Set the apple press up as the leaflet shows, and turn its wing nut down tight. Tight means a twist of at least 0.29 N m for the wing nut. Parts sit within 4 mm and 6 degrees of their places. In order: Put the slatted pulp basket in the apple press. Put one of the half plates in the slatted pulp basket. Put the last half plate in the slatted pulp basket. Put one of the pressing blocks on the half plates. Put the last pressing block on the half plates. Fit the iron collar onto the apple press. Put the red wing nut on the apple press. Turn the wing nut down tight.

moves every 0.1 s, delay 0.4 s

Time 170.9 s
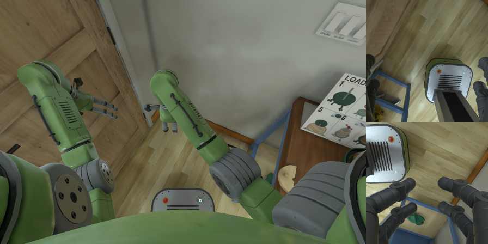C562 R483653332496600500505500600028t518479647i518522647m482523647r482478646e531603271 L411644335509599512599490509126t518574647i518426647m482426647r482574647e441609264 E500562

R498498501500501502500
Re500510501
R501499499
hold
hold
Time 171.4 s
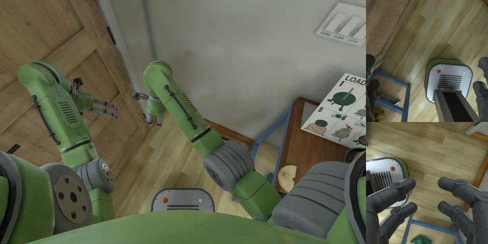C562 R472650336483599502514500599028t518479647i518522647m482523647r482478646e529602274 L411644335509599512599490509126t518574647i518426647m482426647r482574647e441609264 E500562

B499495494
B497487485
B495477474
B494469463
B492460453
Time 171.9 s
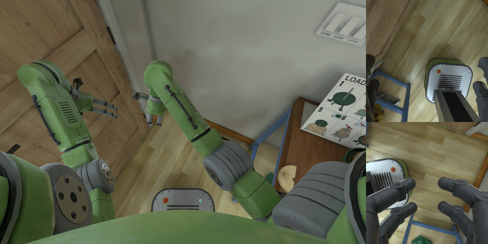C562 R472650336483599502514500599028t518479647i518522647m482523647r482478646e529604274 L412644335509599512599490509126t518574647i518426647m482426647r482574647e442609264 E500562

Re498505501 B489453445
B487447438
B486442431
B485439427
B484437424
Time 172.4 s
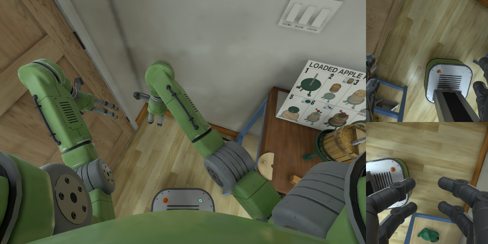C562 R473650336483598502514501599028t518479647i518522647m482523647r482478646e530604273 L412644335509599512599490509126t518574647i518426647m482426647r482574647e442609263 E500562

B483435422
B483434422
B483435423
B484438427
B486443432
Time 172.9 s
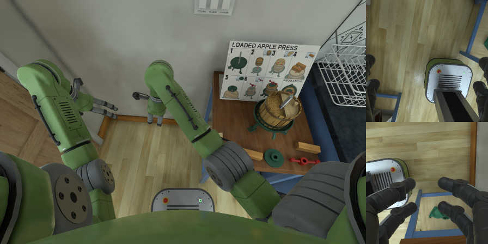C562 R472650336483598502514501599028t518479647i518522647m482523647r482478646e529604273 L412644335509599512599490509126t518574647i518426647m482426647r482574647e441609263 E500562

B487447437
B489453444
B491460453
B493468462
B495477472
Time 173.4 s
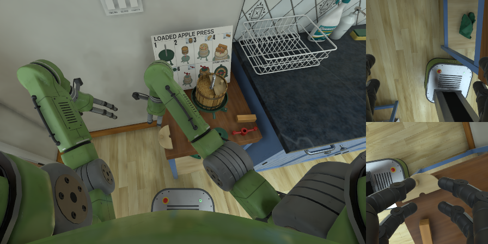C562 R471649336482598502514501599028t518479647i518522647m482523647r482478646e527604274 L411643335508599512599491509126t518574647i518426647m482426647r482574647e440609264 E500562

B498486483
hold
hold
hold
hold
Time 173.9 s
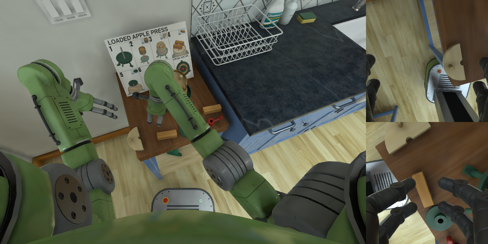C562 R471649336482598502514500599028t518479647i518522647m482523647r482478646e526604275 L411643335508599512599491509126t518574647i518426647m482426647r482574647e439609265 E500562

hold
hold
hold
hold
hold
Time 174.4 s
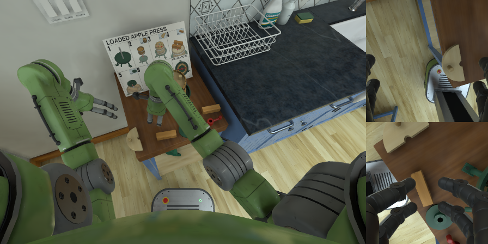C562 R472650336483598502514500599028t518479647i518522647m482523647r482478646e529604274 L412644335509599512599490509126t518574647i518426647m482426647r482574647e442609264 E500562

L497499498500499500500
R499500498 L493499495500497500500
R490504495 L487499491500495500500
R478510492500500499500 L481499488500493500500
R466516490 L474499484500491500500
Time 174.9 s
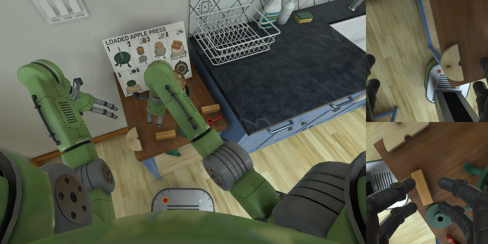C562 R472650336483598502514500599028t518479647i518522647m482523647r482478646e529604274 L411644335509599512599490510126t518574647i518426647m482426647r482574647e441609264 E500562

R457519488500500499500 L470500481500490500500
R454521486500500499500 L469500478500489501500
R454521485501499499500 L468499476500488501500
R454521486501499499500 L470499475500488501500
R457519487501500499500 L474499475500489500500
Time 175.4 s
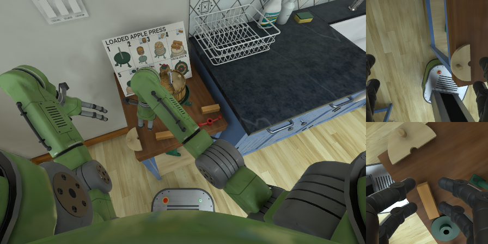C562 R458656332485599501514501599028t518479647i518522647m482523647r482478646e520605276 L399643328508599513597489524126t518574647i518426647m482426647r482574647e438609263 E500562

R465515489 L478499477499491500500
R475510491 L483499481499492501500
R488505495 L489499486500494501500
R498501498500500501500 L494499491500497500500
L498499495
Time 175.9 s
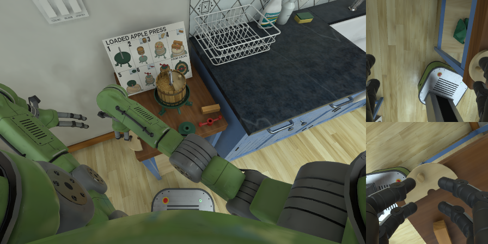C562 R434668326489599501513500599028t518479647i518522647m482523647r482478646e505603279 L383644316505599515589489543126t518574647i518426647m482426647r482574647e436608260 E500562

hold
hold
hold
R500509499
R501518499
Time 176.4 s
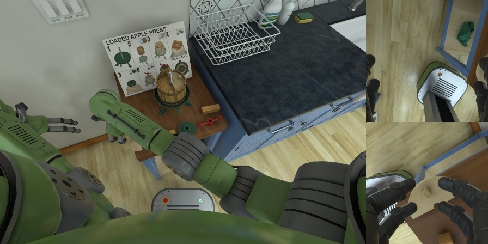C562 R431669325488599501513500599028t518479647i518522647m482523647r482478646e502602280 L379644311504599515587490548126t518574647i518426647m482426647r482574647e435608259 E500562

R501520499501500500500
R501518500
R500516499
R500514499
R501508499
hold
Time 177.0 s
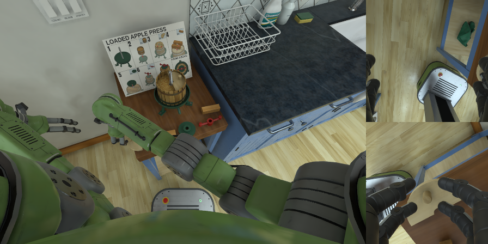C562 R431676325488599502514500599028t518479647i518522647m482523647r482478646e502605280 L379644312504599515587490548126t518574647i518426647m482426647r482574647e435608259 E500562

hold
Rt500504500i500497500m500496500r500502501
Rt500506500i500495500m500494500r500504501
Rt500506500i500495500m500494500r500505500
Rt500506500i500495500m500494500r500506500
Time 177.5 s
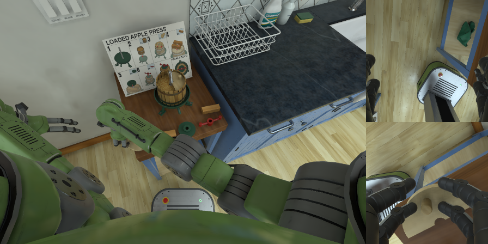C562 R431681325488599502514500599028t518479647i518522647m482523647r482478646e501606280 L379644312504599515587490548126t518574647i518426647m482426647r482574647e435608259 E500562

Rt500506500i500495500m500494500r500506500
Rt500506500i500495500m500494500r500506500
Rt500506500i500495500m500494500r500503500
Rt500506500i500495500m500499499r500501499
Rt500505500i500494500
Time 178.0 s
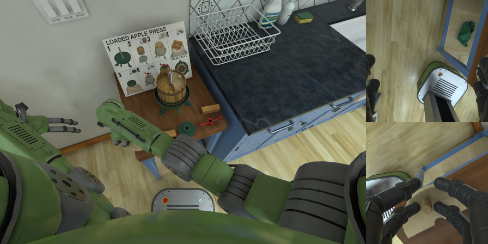C562 R431681325488599502513500599012t518487647i518516647m482515647r482484647e501606280 L379644312504599515587490548126t518574647i518426647m482426647r482574647e435608259 E500562

Ri500494500
Ri500494499
Rt500507496i500490495m500488496r500512496
Rt500505498i500495497m500492498r500507498
Rt500504498m500493498
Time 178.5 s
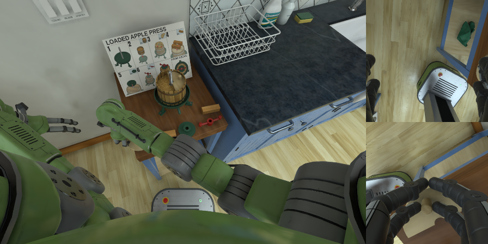C562 R431681325488599502513500599000t518495647i518509647m482514647r482484647e501606280 L379644312504599515587490548126t518574647i518426647m482426647r482574647e435608259 E500562

Ri500496498
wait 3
Ri500496498
Rt500503498
hold
hold
Rt500502499
R502497499500500502500
R504494498501500506500
R507492498501500510500e523516490
R509490498502500513500e528520488
R509489498502500514500e529518487
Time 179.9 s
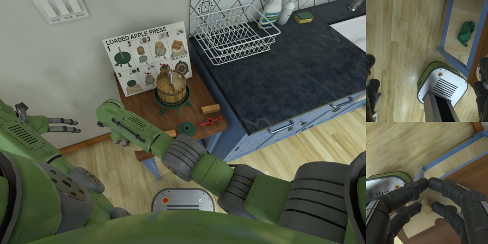C562 R431681325487599502513500599000t518496646i518508646m482513647r482485647e502607280 L379644312504599515587490548126t518574647i518426647m482426647r482574647e435608259 E500562

R509489498502500514500
R508486500501500511500
R506479503
R507472511500500501500
R512468522
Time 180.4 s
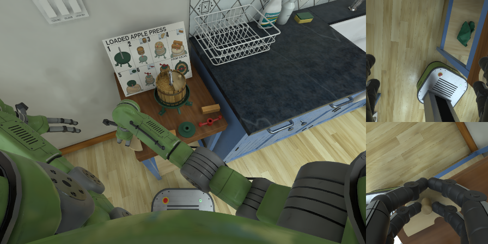C562 R434676324464593506514499599000t518496646i518508646m482513647r482485647e517616273 L379644312504599515587490548126t518574647i518426647m482426647r482574647e435608259 E500562

R517466530500500500500
R519465532
R519465532i500497499
R518464531
R518464531
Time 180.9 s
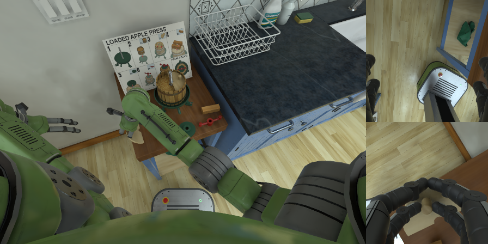C562 R439661333459591506514500599000t518495646i518508646m482513647r482485647e520612276 L379644312504599515587490548126t518574647i518426647m482426647r482574647e435609259 E500562

R518464532
R518464532
R519464532
R520466532
R522470533500501500500
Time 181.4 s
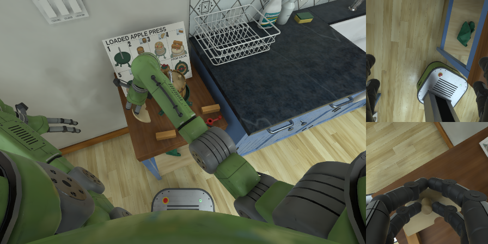C562 R449642351459591506513500599000t518496646i518508646m482513647r482485647e520601287 L379644311504599515587490548126t518574647i518426647m482426647r482574647e435609259 E500562

R525480535
R529494534e508490523
R527505529e509499519 Le499500501
R522510520
R514508511
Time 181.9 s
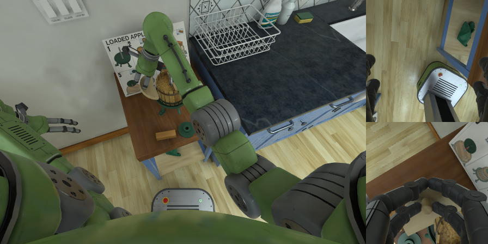C562 R460626370460591505514501599000t518496646i518508646m482513647r482485647e521588301 L379644311504599515587490548126t518574647i518426647m482426647r482574647e435609259 E500562

R506503503
hold
hold
hold
R508499500501500500500
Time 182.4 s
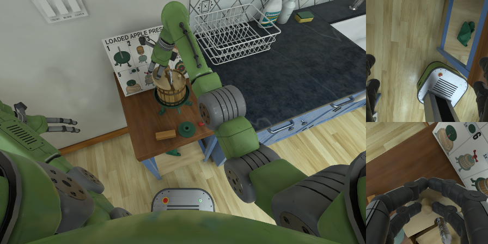C562 R469629380460591505514501599000t518496646i518508646m482513647r482485647e524587306 L379643311504599515587490548126t518574647i518426647m482426647r482574647e435608258 E500562

R514499501502500500500
R513502500
R508507499501500500500
R504511499
R501514499
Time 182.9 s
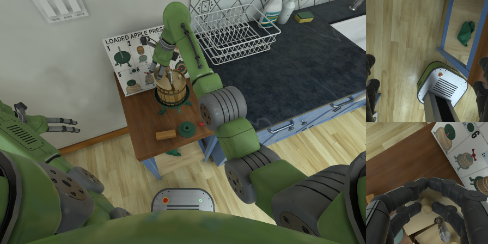C562 R472629380460591507514499599000t518496646i518508646m482513647r482485647e526588306 L379643311504599514587490548126t518574647i518426647m482426647r482574647e435608258 E500562

R500512499500500499500
R500510498500500497500
R498508499500501494500
R497506499500501491500
R497506499500500489500
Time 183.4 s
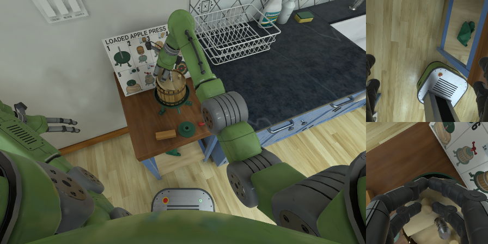C562 R474635381460591508514498599000t518496646i518508646m482513647r482485647e527592305 L379643311504599515587490548126t518574647i518426647m482426647r482574647e435608258 E500562

R496506499500500489500 L501499499
R496506499499501490500
R497506499498500490500
R497506500498500490500
R497505500498500491500
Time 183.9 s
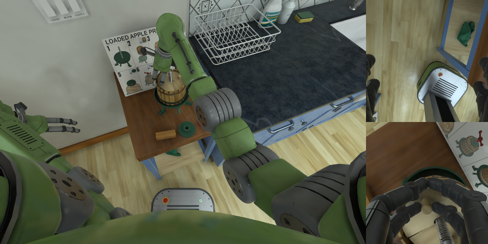C562 R472640381476597507514496599000t518496646i518508646m482513647r482485647e521588307 L379643311504599515587490548126t518574647i518426647m482426647r482574647e435608258 E500562

hold
hold
hold
hold
Rt500500499i500498499m500495498r500505498
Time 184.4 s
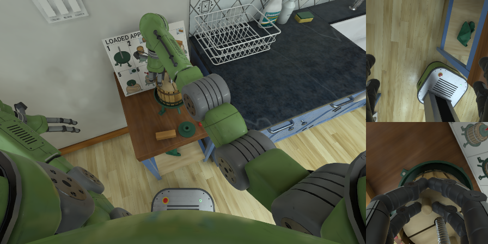C562 R471643381492600503514498599000t518495646i518508646m482513647r482485647e514582311 L379643311504599515587490548126t518574647i518426647m482426647r482574647e435608258 E500562

Rt500494500i500504500m500499499r500502499
Rt500487500i500510500m500504499r500498499
Rt500486501i500511501m500505500r500496500
Rm500505500r500496500
Rt500496500i500506500m500503500
Rm500501500r500499500
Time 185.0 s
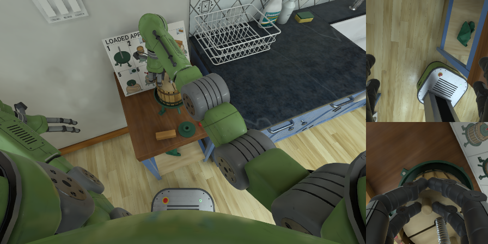C562 R471643381491600503514498599002t518492646i518510646m482514647r482485647e514582311 L379643311504599515587490548126t518574647i518426647m482426647r482574647e435608258 E500562

Rt500501500
Ri500501500
hold
Ri500500501
hold
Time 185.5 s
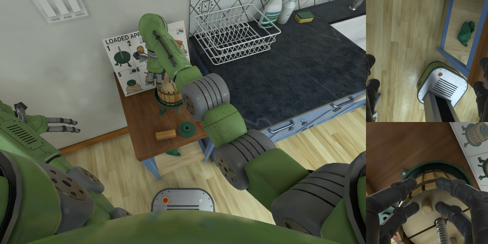C562 R471643381491600503514498599023t518481647i518520646m482519647r482481647e514582311 L379643311504599515587490548126t518574647i518426647m482426647r482574647e435608258 E500562

Ri500499501
hold
Ri500499500
R502500498
hold
Ri500499499
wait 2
R503488498i500498499e499499501 Le499499501
R503474498
R504461497i500499500e500487501 Le499499501
R507456496500499501500t500497500i500503501m500503500r500497500e503486500
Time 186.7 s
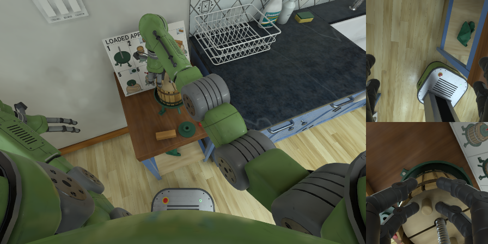C562 R471643381491600503514498599023t518481647i518520647m482519647r482481647e514582311 L379643311504599515587490548126t518574647i518426647m482426647r482574647e435608258 E500562

R522465495500498502500t500492500i500509501m500508500r500492500e513494497
R538478494500497503500t500492500m500508500r500492500 Le500503502
R548493493500496503500
R551504492500495504500
R550514490499493505500
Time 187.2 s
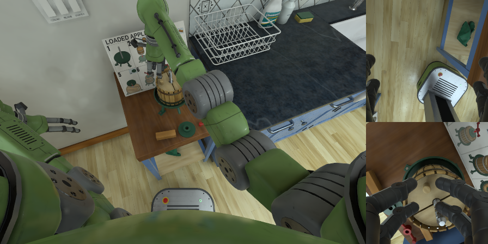C562 R475626380490599504513497599027t518478647i518521647m482521647r482479647e517579310 L379643311504599514587490548126t518574647i518426647m482426647r482574647e435607258 E500562

R547521489499491505500
R542528489499491505500
R538534490499491505500
R533539491499492504500
R530541491499493504500
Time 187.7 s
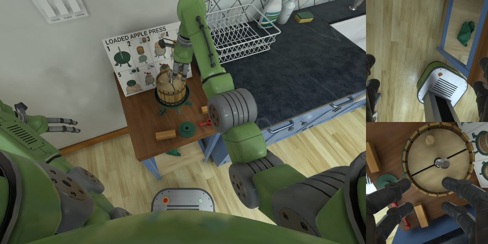C562 R500629376481598503501497600038t518473647i518527647m482527647r482473647e533589302 L379643311504599515587490548126t518574647i518426647m482426647r482574647e434608259 E500562

R528543492498494504500
R527543492498494504500
R527542492499494504500
R525539492499494503500
R520530494499495502500
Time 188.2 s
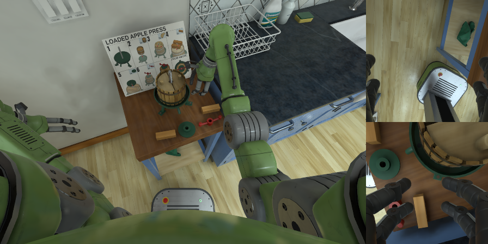C562 R518650371472596498487498599039t518473647i518527647m482527647r482473647e544603297 L379643311504599515587490548126t518574647i518426647m482426647r482574647e434608259 E500562

R514522496500497502500
R508511498
R502503498500500500500
hold
hold
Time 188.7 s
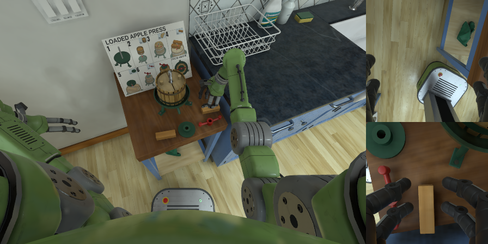C562 R529669368467594493478500597039t518473647i518527647m482527647r482473647e550611295 L379643311504599515587490548126t518574647i518426647m482426647r482574647e434608259 E500562

hold
R501499499
hold
R500499500
hold
R500499499
